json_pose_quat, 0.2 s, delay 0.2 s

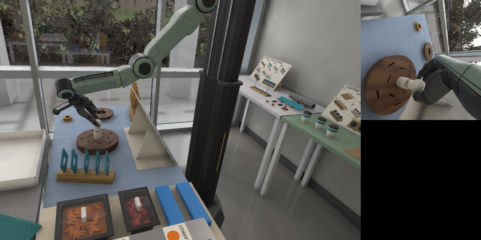R 535 -145 890, -56 24 -79, -19 -97 -16, 35, tips 19 26 149, 30 80 150, 8 79 149, -14 52 67. Base. Camera 815 974 1486, -52 -73 -44, -84 53 11
{"arm": {"position": [0.535, -0.145, 0.890], "rotation": [0.106, -0.945, 0.069, 0.302], "gripper": 0.035, "thumb": [0.019, 0.026, 0.149], "index": [0.030, 0.080, 0.150], "middle": [0.008, 0.079, 0.149], "ring": [-0.014, 0.052, 0.067]}, "base": [0.000, 0.000, 0.000]}

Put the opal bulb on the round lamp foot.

{"arm": {"position": [0.536, -0.146, 0.887], "rotation": [0.106, -0.945, 0.071, 0.300], "gripper": 0.036, "thumb": [0.019, 0.025, 0.149], "index": [0.030, 0.081, 0.150], "middle": [0.008, 0.080, 0.149]}}
